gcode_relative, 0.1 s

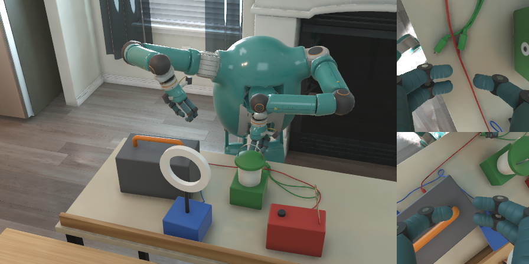R 422 -328 1123, -5 34 -94, 78 60 18, 24, tips 0 -21 130, 12 20 131, -12 20 130. L 371 -56 901, 1 2 -100, 79 -61 0, 24, tips 0 21 129, 12 -20 131, -12 -20 131. Base. Camera 1848 -340 2019, -83 3 -56, 6 100 -3

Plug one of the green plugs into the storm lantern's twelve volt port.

T1 G91 G1 X0.0 Y0.0 Z0.0 A0.0 B0.0 C0.0 S24.2
T2 G91 G1 X5.8 Y6.0 Z-2.8 A2.2 B2.5 C-4.3 S24.6
